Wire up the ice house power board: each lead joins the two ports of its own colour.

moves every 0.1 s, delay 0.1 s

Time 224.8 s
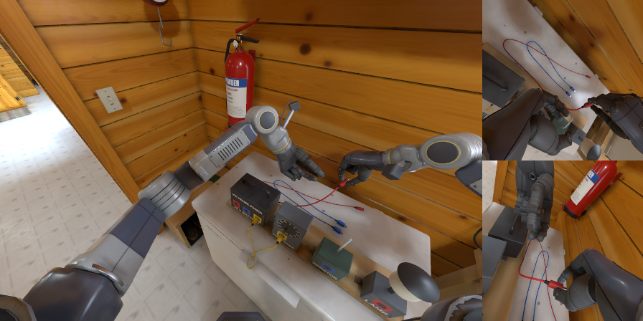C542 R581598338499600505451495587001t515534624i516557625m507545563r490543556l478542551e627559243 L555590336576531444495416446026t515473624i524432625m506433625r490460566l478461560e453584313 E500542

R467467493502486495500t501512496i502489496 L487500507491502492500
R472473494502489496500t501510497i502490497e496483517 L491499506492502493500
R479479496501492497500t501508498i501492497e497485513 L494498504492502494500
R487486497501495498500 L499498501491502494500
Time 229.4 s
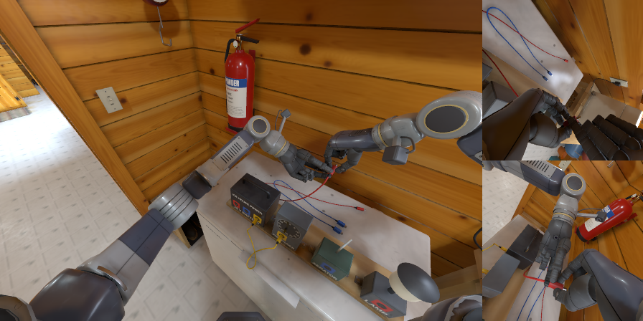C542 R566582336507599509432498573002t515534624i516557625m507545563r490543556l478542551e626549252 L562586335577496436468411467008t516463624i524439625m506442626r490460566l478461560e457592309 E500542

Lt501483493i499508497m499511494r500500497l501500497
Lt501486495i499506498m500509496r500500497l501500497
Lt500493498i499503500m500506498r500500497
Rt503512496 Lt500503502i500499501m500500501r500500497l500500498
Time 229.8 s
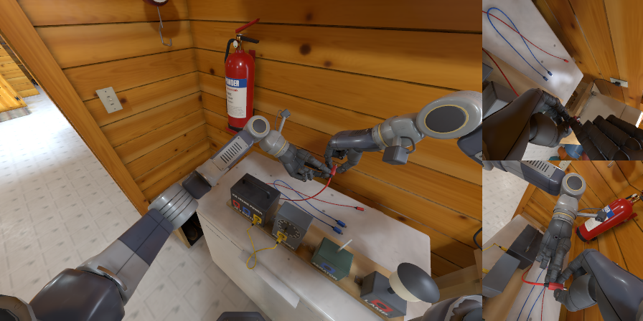C542 R566582336507599509432498573002t513533624i516556625m507545563r490543556l478542551e626549252 L562586335577496436468411467000t516454621i523443624m506448623r490460562l479461556e457592309 E500542

Rt504514495i502491497 Lr500499499l500499499
Rt505516495i502489497 Lt500501501i500501500m500501500r500499500
Rt505517494i502487495 Lt500499500r500499501l500500501
Rt505519494i502485494 Lr500500501
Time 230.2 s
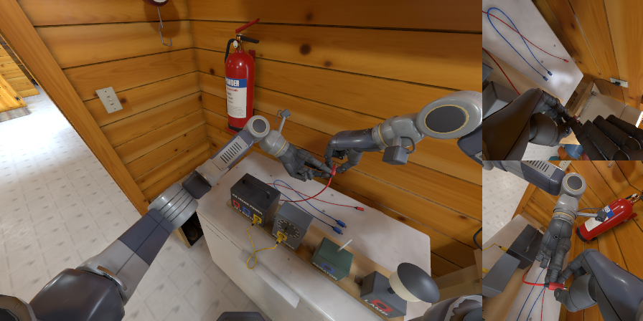C542 R566582336507599509432498573001t513534624i517556625m507545563r490543556l478542551e626549252 L561586335577496436468411467000t516457623i523443625m506448624r490459561l479460555e457592309 E500542

Rt505520493i502484493 Lm500502500r500500501
Lt499501500i501500500m500499500r500500501l500500501
Rt506519493i503485494 Lt499508501i500496500m500493500r500500502l500500502
Lt499515502i500491501m500486501r500501503
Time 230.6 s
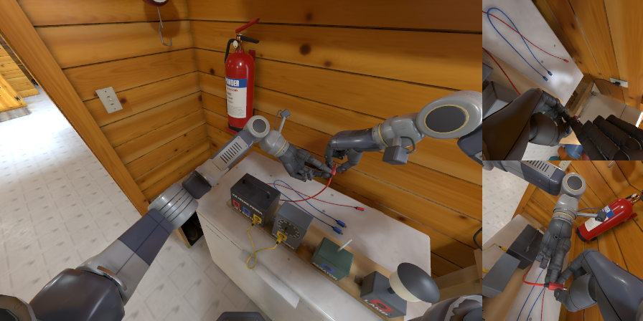C542 R566582336507599509432498573001t513534624i516555625m507545563r490543556l478542551e626549252 L561586335577496436468411467000t516457623i524443625m506448624r490459562l478460556e457592309 E500542

Lt499515502i500491501m500486502r500501503l500500502
Rt504517494i501488495 Li500493500m500488501r500500502l500500502
Rt502511497i500493497 Li500497500m500495500r500500502
Rt499500500i500498499m500500501 Lm500499500
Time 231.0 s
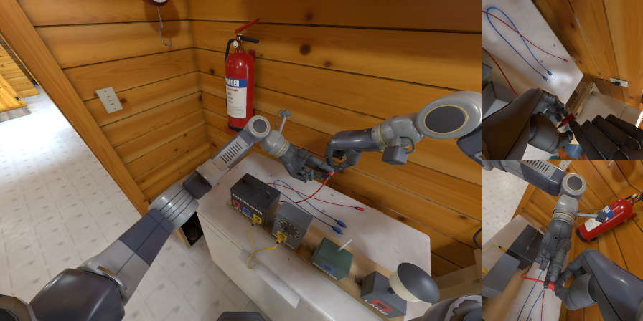C542 R566582336507599509432498573000t517541622i517551624m507545563r490543556l478542551e626549252 L562586335577496436468411467026t515473625i523432625m506432625r490460565l478460559e457592309 E500542

Rr500500501l500500501 Li500501500m500501500l501501501
Rt498494502i500501502m499499512r500497510l501498509 Li500502500
Rm499499511
Ri500499501r500499507
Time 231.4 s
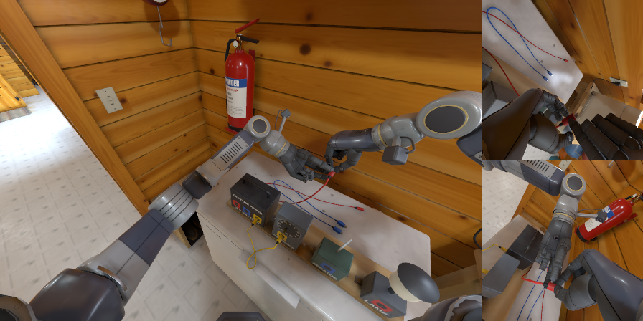C542 R566582336507599509432498573000t516537624i517553625m506543570r490540562l479540556e626549252 L562586335577496436468411467027t515474625i524432626m506432625r490460566l479461560e457592309 E500542

Rt500503499i500497498
Rt500509498i501493497m500500498r500501498l500500499
Rt500510498i501494498m500500497r500500497l500500497
Rt500506499i501496499m500500497r500500497
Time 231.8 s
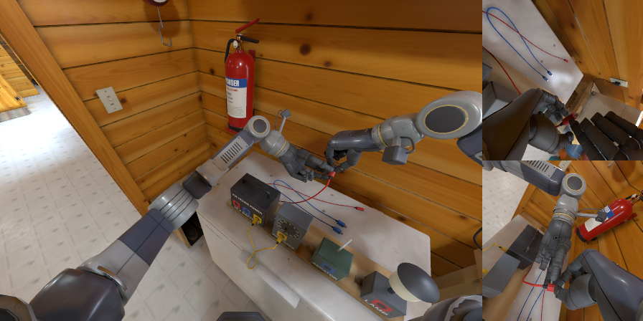C542 R566582336507599509432498573000t516538624i517550624m506544573r490541565l479540559e626549252 L562586335577496436468411467027t515474625i524432626m506432625r490460566l479461560e457592309 E500542

Rt499498501i499503501m501500500r500499500l501500500
Rt500503501i500500501m500500503r500500503l500500503
Rt500504500 Li501502500
Rt500503499i500499500l500500501 Li501502499
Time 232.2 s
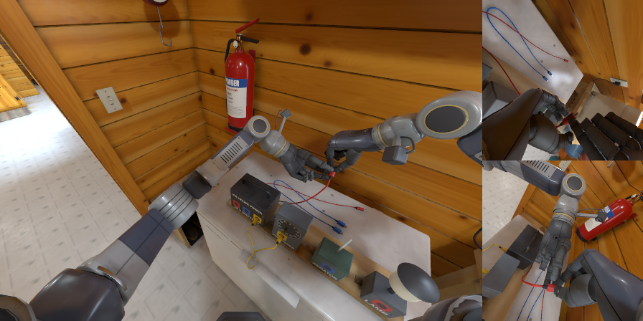C542 R566582336507599509432498573000t515539625i517552626m506544573r490540565l479539559e626549252 L562586335577496436468411467027t515474625i524432626m506432625r490460566l479461560e457592309 E500542

Rt500510497i501490497m500500499r500500499l500500499
Rt502517494i503483494m500500497r500500497l500500497
Rt502516494i503485494l501500497 Li499502500
Rt501508498i501495498m500500497r500500497
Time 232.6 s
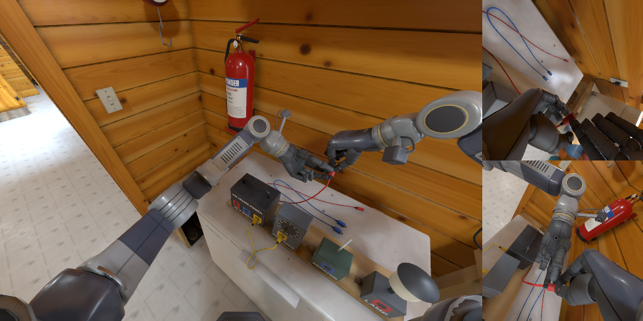C542 R566582336507599509432498573000t515540625i517550625m506544572r490540564l479539558e626549252 L562586335577496436468411467027t515474625i525432625m506432625r490460566l479461560e457592309 E500542

Rt501509498i501494498m500500497r500500497l500500498 L499499498500499500500i499503500
Rt501511496i500490496m500500497r500500497l500500498 L500500497499497499500
Rt501513495i501487495m500500497r500500497l500500498 L500500496498494497500
Rt501513495m500500497r500500497l501501498 L500500496498493497500
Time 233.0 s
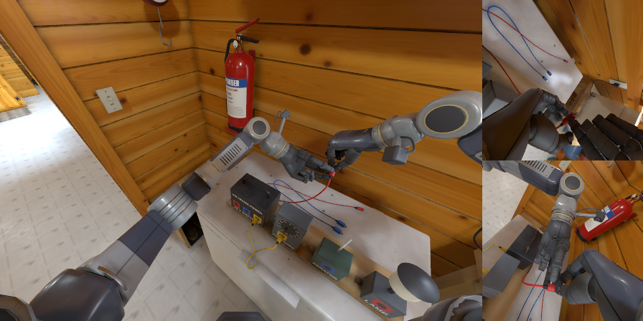C542 R566582336507599509432498573000t515541625i518551626m506544568r490540560l479540555e626549252 L562587335579495439468411467027t515474625i524432626m506432625r490460566l479461560e457593309 E500542

Rt502517494i502484493m500500497r500501498l500501498 L500499496498493497500i499503499
Ri503483493m500500497r500501498l500501498 L500499495498494497500
Rt502510497i501489496m500501498 L500499496498495498500i499504499
Rt501504498i498496498r499501499l500501499
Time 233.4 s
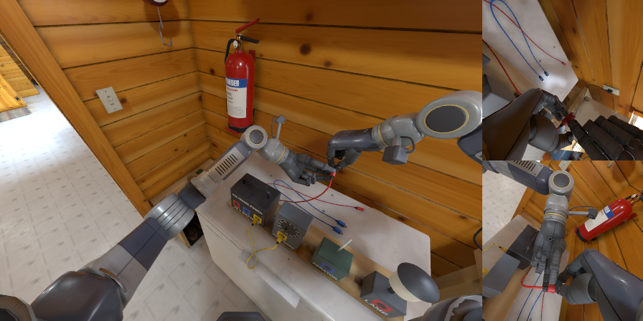C542 R566582336507599509432498573000t515542624i519550626m506544564r491541558l479541552e626549252 L563587334584489448468411466027t515474625i523432625m506432625r490460566l479461560e454599306 E500542

Rm500500501r499501501l500500501
Rt500505498i500497499m500500503r500501502 Li500504499
Rt500503499i499502501m500499504r500500503l501499503 L499499498
Ri500502501m500499505r500499504l501499504
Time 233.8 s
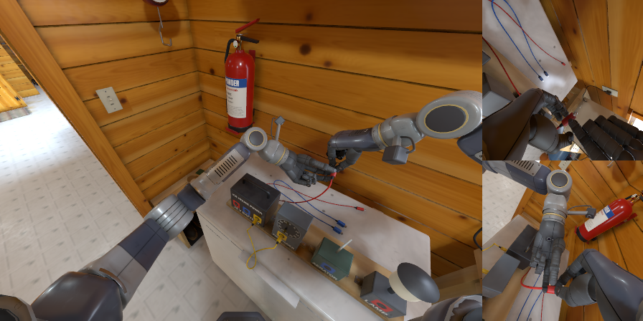C542 R566582336507599509432498573000t514539625i518549625m506544566r490542559l478541553e626549252 L563587334585489449468411467026t515474625i523432625m506432625r490460566l479461560e453600306 E500542

Rt501507498i501496498
Rt501510497i502491497
Rt501508497i501493497m500501500r500500499l500500499 L499499498500499499500
Rt500506498i500497499m500501499 L500499497499498499500
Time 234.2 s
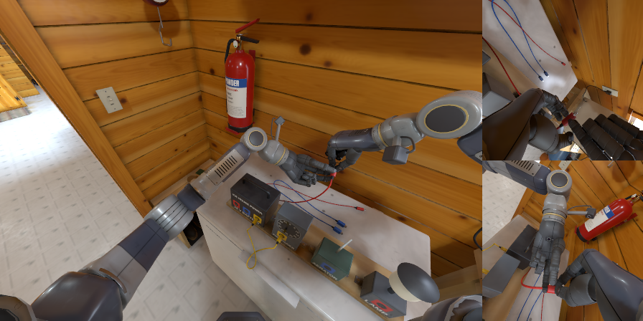C542 R566582336507599509432498573000t514539625i519549625m506543570r490541562l479540557e626549252 L563587334585489449468411467026t515474625i523433625m506432625r490460566l479461560e453600306 E500542

Ri500498499m500500498 L501499497499497498500
L501499496499496498500
Rt501506498 L501498496499496498500i500504500
Ri500499499 L500498497499498499500
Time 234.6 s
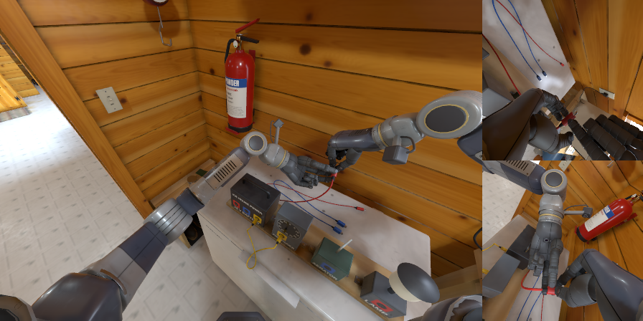C542 R566582336507599509432498573000t514538625i518548625m506544568r490541561l479540555e626549252 L564587333587486454468411467027t515474625i524432625m506432625r490460566l479461560e453602304 E500542

hold
Rm500500501
Li500506499
Rt501506498i501500499m500501500 Li500506498
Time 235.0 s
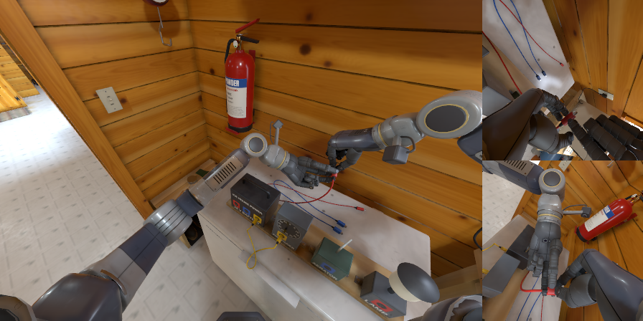C542 R566582336507599509432498573000t514538624i518548625m506543569r490541561l479540555e626549252 L564587333588485455468411467027t515474625i524432626m506432625r490460566l479461560e452603304 E500542

Rm500500499
hold
Ri500500499 Li499505499
Rt500505498i500500499
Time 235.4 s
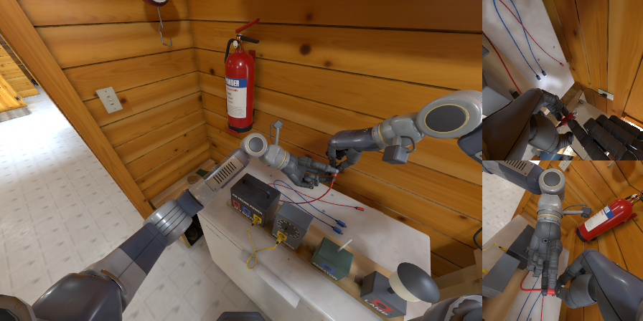C542 R566582336507599509432498573000t514538624i519548625m506544568r490541561l479540555e626549252 L564587333588485455468411467026t515474625i525433625m506432625r490460566l479461560e452603304 E500542

Ri500501499
Ri500501499
Ri500501499
Lt500493500i499502500m500505500
Li499501500
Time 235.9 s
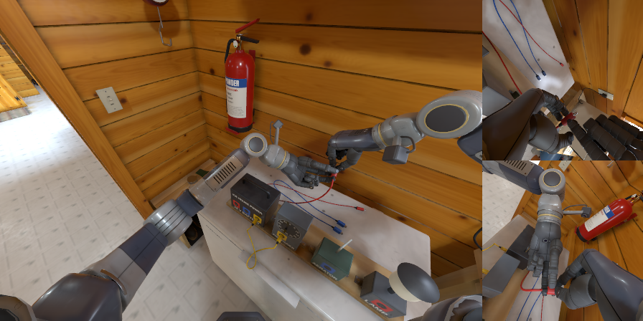C542 R566582336507599509432498573000t514538624i519548625m506544568r490541561l479540555e626549252 L564587333588485455468411467026t515473625i524432625m506432625r490460566l479461560e452603304 E500542

Lt500493500i500501500m500501500
Lt500494500i500501500m500499500
Rt500505498i500501499 Lt500494500
Ri500501499 Lt500494499
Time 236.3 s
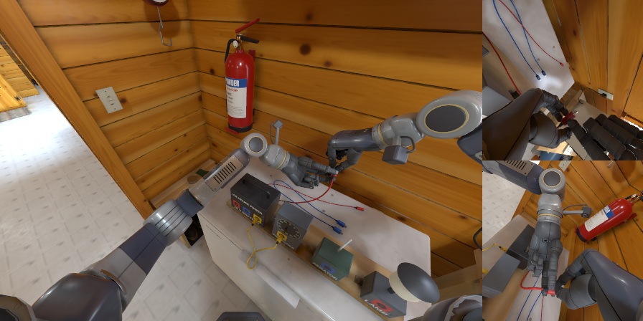C542 R566582336507599509432498573000t514538624i519548625m506544568r490541561l479540555e626549252 L564587333588485454468411467017t515464625i524431626m506433626r490460566l479461560e452603304 E500542

Ri500501499 Lt500494499
Ri500502500 Lt500497499i500504499m500503499
Rt500504499i500502500 Lt501490496i499508498m500507497r500500498l500500498
Ri500502500 Lt502482492i499512497m500511496r500500497l500500497
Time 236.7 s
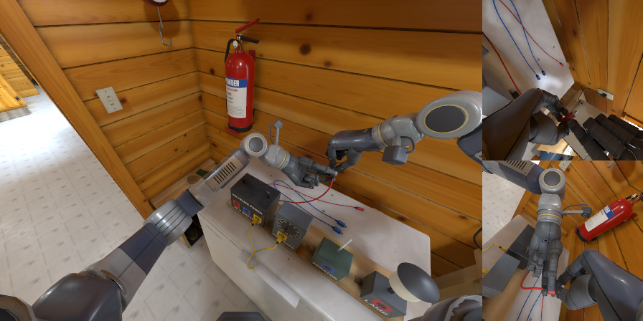C542 R566582336507599509432498573000t513538623i519548625m506544568r490541561l479540555e626549252 L564587333588485454468411467012t515459624i524431626m506434625r490460566l479461560e452603304 E500542

Ri500501500 Lt503479490i498514496m500511495r500500497l501500497
Ri500501499 Lt502485493i498512497m500508497r500500497l501499497
Ri500503500 Li498511497r500500497
Ri500503500 Li499511497r500500497l500500498
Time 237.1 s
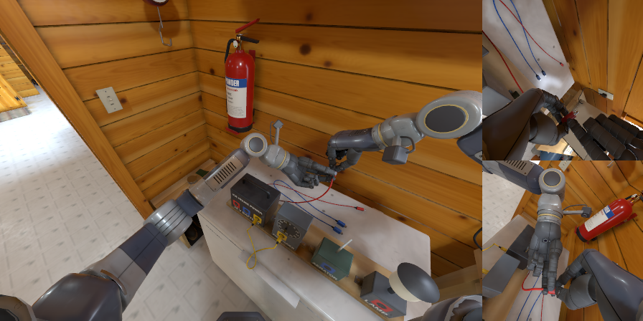C542 R566582336507599509432498573000t513538624i519548625m506544568r490541561l479540555e626549252 L564587333588485454468411467007t516456623i523433625m507437624r490460562l479460556e452603304 E500542

Ri500503500 Lr500500497l500500498
Ri500502500
Ri500502500 Lr500499497l500499498
Rt501509497i501496498
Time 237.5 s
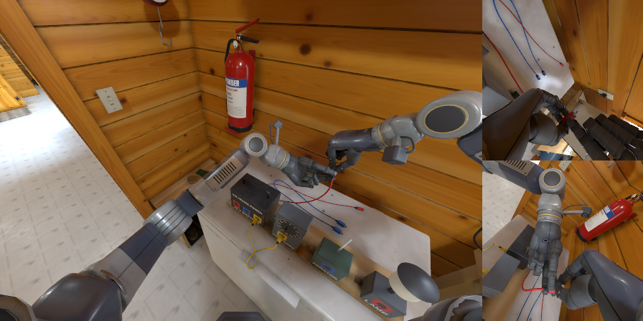C542 R566582336507599509432498573000t513538623i519549625m506544568r490541561l479540555e626549252 L564587333588485455468411467007t516456623i524433625m507437624r491460559l479460553e452603304 E500542

Rt501515494i502491495m500501499r500501498l500501499
Rt501508497i501498498m500500497r500500497l501501498 L500499499r499499499l500499499
Rt500502499i498501499r500501497l500501498
Rm500500499r500501499 Lt503482493i498512497m499509497r499499499l500499499
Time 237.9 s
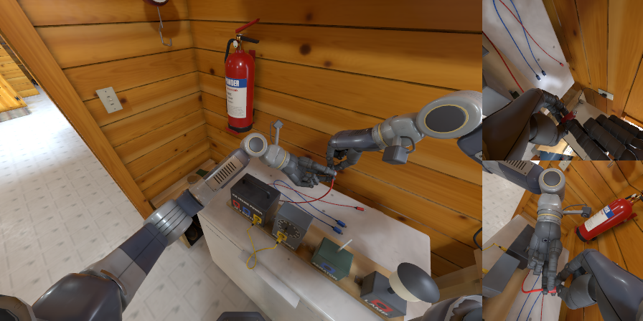C542 R566582336507599509432498573000t513542622i521550625m506544566r490541559l479541554e626549252 L564587333588485455468411467007t515457623i524433625m507436625r490459557l479459552e452603304 E500542

Ri499500500m500500501r500500501 L500499498t503484493i498511497r500499499
Ri500499500m500500502l501499501 Lt502485494i498510497m499508497
Lr500498499
R499499499r500500501
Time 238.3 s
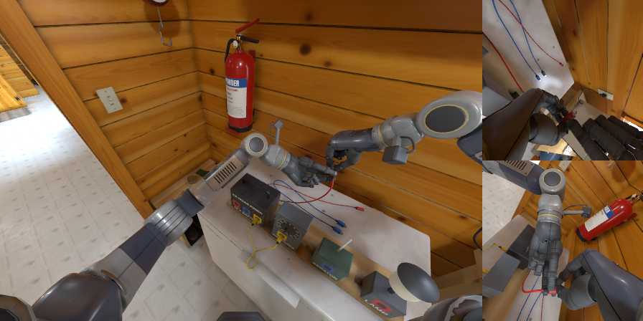C542 R566582336507599509432498573000t512540622i519551625m506544567r490541559l479540554e626549252 L564587333588485455468411467007t515456623i523433625m506436625r490458556l478458551e453603304 E500542

R499494501t501498500i500502500m500500502r500500502l500500502
R500489503t501490502i499510502m500500505r500499503l500499504
R500486503t501485501i498517501m500500506r500498504l500499504
R500485502t501487501i498515501m500500505l500499504e499501508
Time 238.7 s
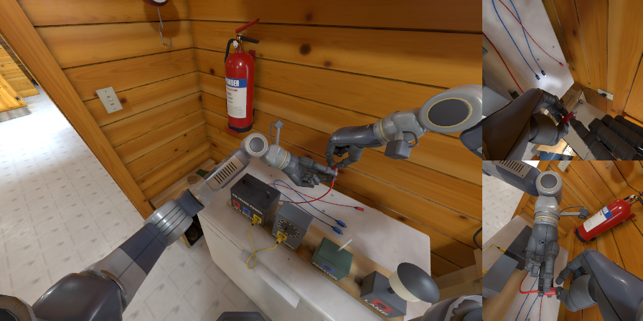C542 R566580337507599509432498573001t513535623i519557626m506543571r490541562l479539557e625548253 L565587333588485454468411467007t514457623i523433625m506436625r490457556l478458551e453603304 E500542

R499485502t501494500i498508499r500500502l500500502e499505511
R500486502i498502499r500500502e499503509
R501487501500502500500i499499500r500501501e498500508 L498499499
R503488500499504500500t501501500i499499500r500501501e499501506 L496498500
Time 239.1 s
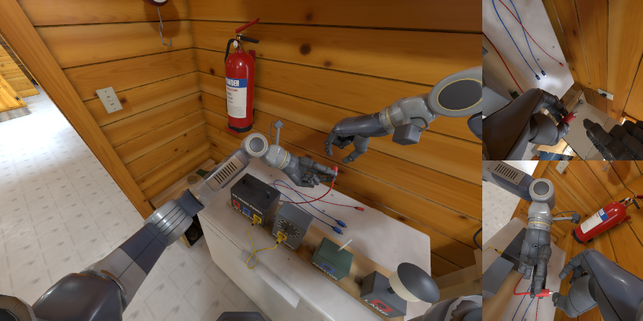C542 R567573338507599509432498574015t514526624i516568625m506543574r490540565l478539560e625549256 L565587333588485454468411467007t514457623i523433625m506436625r490457556l478458551e453603304 E500542

R507493497498509501500e501504500 L492495502500498500500
R511499494498515503500t500501501 L488493505500496500500
R513502493497518503500t500501501i499500500 L485493506500495500500
R514504493497518503500 L485492506500495500500
